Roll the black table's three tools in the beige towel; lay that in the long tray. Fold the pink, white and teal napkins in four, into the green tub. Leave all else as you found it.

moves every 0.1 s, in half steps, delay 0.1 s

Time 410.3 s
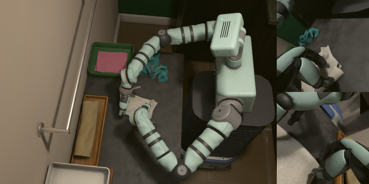C562 R487859409494600500473498404033t512517604i518562605m503562605e536818491 L514859402500600499473499404035t513484604i518437605m504437605e550827326

R502512504 L501512503
R503512502 L501514503
R503512502 L501514503
R502512501 L502512501
R502512501 L503510502
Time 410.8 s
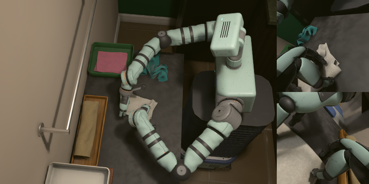C562 R487863409494600500473498404033t512517604i518562605m503562605e536821492 L513863403500600499473499404035t513484604i518437605m504437605e550829326

R503508502 L503508502
R503504502 L502506501
R503504502 L502504501
Rt501499500 L502504501
R501504503t501498501 Li500499500
